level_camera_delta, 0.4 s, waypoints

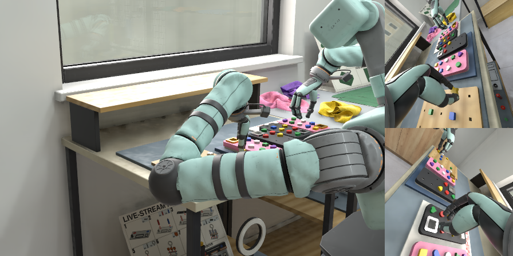R 340 393 1493, -2 100 0, -95 -2 -32, 15, tips 12 25 104, 18 53 105, 3 53 106. L 126 408 1218, 1 100 1, -23 1 -97, 5, tips 13 -27 104, 13 -52 105, 6 -37 57. Base. Camera 479, 0 28 96, 100 0 0

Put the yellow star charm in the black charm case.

R500500501500500500501t500500500i500499500m500500500 L573497601501500500495t501493498i501506498m500499499 B500500500
